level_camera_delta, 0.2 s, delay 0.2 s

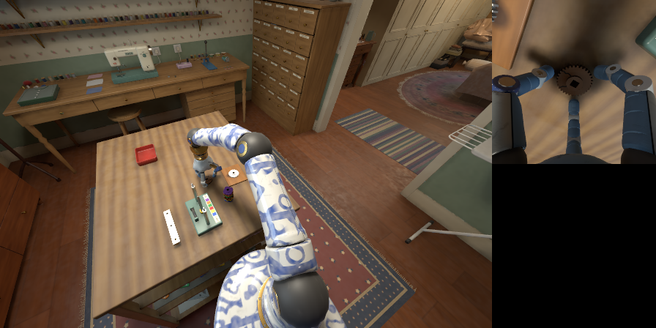R -193 703 586, 0 100 0, -86 0 -51, 61, tips 0 -39 147, 33 19 147, -33 19 146. Base. Camera 719, 0 72 70, 100 0 0

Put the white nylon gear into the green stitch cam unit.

R500472500500500500501t500500500i500500500m500500500 B500500500
